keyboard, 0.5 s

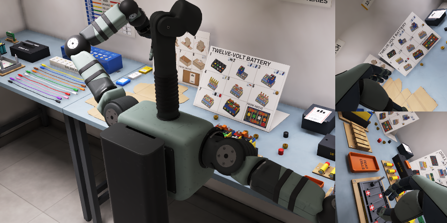R 529 968 1126, 0 100 2, 16 -2 99, 24, tips 13 21 105, 20 58 105, 6 57 105, -8 34 55. L -71 686 1653, 0 100 0, -63 0 -77, 81, tips 13 10 103, 18 -89 104, 3 -89 105, -11 -90 102. Base. Camera 1087, -3 50 87, 100 6 0

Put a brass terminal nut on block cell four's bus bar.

R> d88 f42 s81 q4 j1 x1 L> d1
